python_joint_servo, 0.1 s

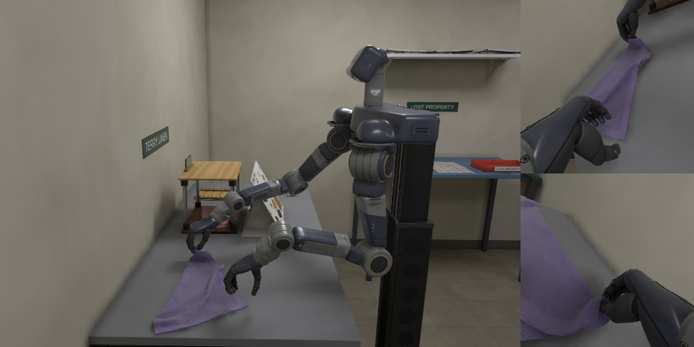R joints 32 47 -77 63 33 -29 13, 649 -103 852, 25 7 -97, 87 41 26, 0, tips 16 42 125, 21 59 125, 4 55 127, -12 50 122, -28 51 109. L joints 50 -3 -39 106 19 -70 -32, 443 201 863, 4 -1 -100, -94 33 -4, 47, tips 15 -15 124, 21 -78 126, 4 -78 125, -12 -78 122, -27 -80 110. Torso joints 651. Base. Camera 376 1294 1508, 2 -97 -24, -100 -2 0
right.servo_j([0.555, 0.812, -1.352, 1.104, 0.574, -0.510, 0.226])
right.gripper.move(0.000)
right.move_thumb(0.016, 0.042, 0.125)
right.move_index(0.021, 0.059, 0.125)
right.move_middle(0.004, 0.055, 0.127)
right.move_ring(-0.012, 0.050, 0.122)
right.move_little(-0.028, 0.051, 0.109)
left.servo_j([0.878, -0.046, -0.676, 1.857, 0.324, -1.227, -0.560])
left.gripper.move(0.047)
left.move_thumb(0.015, -0.015, 0.124)
left.move_index(0.021, -0.078, 0.126)
left.move_middle(0.004, -0.078, 0.125)
left.move_ring(-0.012, -0.078, 0.122)
left.move_little(-0.027, -0.080, 0.110)
torso.move(0.651)
base.move(0.000, 0.000, 0.000)

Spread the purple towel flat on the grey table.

right.servo_j([0.556, 0.812, -1.352, 1.105, 0.574, -0.511, 0.226])
right.move_thumb(0.017, 0.061, 0.116)
right.move_index(0.020, 0.050, 0.122)
right.move_middle(0.005, 0.045, 0.123)
right.move_little(-0.028, 0.052, 0.109)
left.servo_j([0.835, 0.040, -0.712, 1.740, 0.374, -1.173, -0.563])
left.gripper.move(0.048)
left.move_index(0.021, -0.078, 0.125)
